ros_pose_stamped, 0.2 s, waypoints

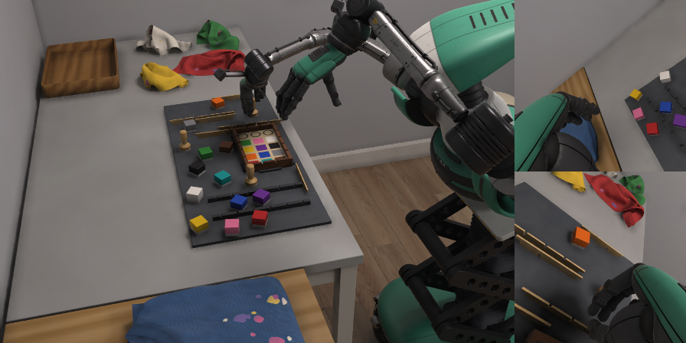R 547 -439 865, 1 -2 -100, -6 -100 2, 2, tips 16 39 123, 23 56 125, 6 57 124, -10 40 65, -21 39 59. L 517 34 1122, 0 0 -100, -100 0 0, 96, tips 15 12 123, 21 -106 124, 4 -106 125, -13 -107 122, -28 -104 102. Base. Camera 860 1093 1721, -17 -81 -56, -97 24 -4
right_pose: {position: {x: 0.5471, y: -0.4388, z: 0.8651}, orientation: {x: 1.000, y: -0.028, z: 0.004, w: 0.010}}
right_gripper: {position: 0.0025}
right_thumb: {thumb_x: 0.0156, thumb_y: 0.0388, thumb_z: 0.1227}
right_index: {index_x: 0.0232, index_y: 0.0557, index_z: 0.1247}
right_middle: {middle_x: 0.0062, middle_y: 0.0569, middle_z: 0.1244}
right_ring: {ring_x: -0.0101, ring_y: 0.0400, ring_z: 0.0651}
right_little: {little_x: -0.0215, little_y: 0.0387, little_z: 0.0590}
left_pose: {position: {x: 0.5172, y: 0.0345, z: 1.1218}, orientation: {x: 0.707, y: -0.707, z: 0.000, w: 0.000}}
left_gripper: {position: 0.0960}
left_thumb: {thumb_x: 0.0151, thumb_y: 0.0120, thumb_z: 0.1231}
left_index: {index_x: 0.0211, index_y: -0.1057, index_z: 0.1242}
left_middle: {middle_x: 0.0040, middle_y: -0.1062, middle_z: 0.1253}
left_ring: {ring_x: -0.0125, ring_y: -0.1069, ring_z: 0.1215}
left_little: {little_x: -0.0281, little_y: -0.1044, little_z: 0.1022}
base: {forward: 0.0000, left: 0.0000, turn_left: 0.000}

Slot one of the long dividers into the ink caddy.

right_pose: {position: {x: 0.5451, y: -0.4386, z: 0.8526}, orientation: {x: 1.000, y: -0.028, z: 0.001, w: 0.008}}
right_gripper: {position: 0.0000}
right_thumb: {thumb_x: 0.0156, thumb_y: 0.0358, thumb_z: 0.1237}
right_index: {index_x: 0.0232, index_y: 0.0567, index_z: 0.1247}
right_middle: {middle_x: 0.0062, middle_y: 0.0579, middle_z: 0.1243}
right_ring: {ring_x: -0.0101, ring_y: 0.0400, ring_z: 0.0661}
right_little: {little_x: -0.0215, little_y: 0.0387, little_z: 0.0600}
left_pose: {position: {x: 0.5175, y: 0.0344, z: 1.1216}, orientation: {x: 0.707, y: -0.707, z: 0.000, w: 0.000}}
base: {forward: 0.0001, left: 0.0000, turn_left: 0.000}
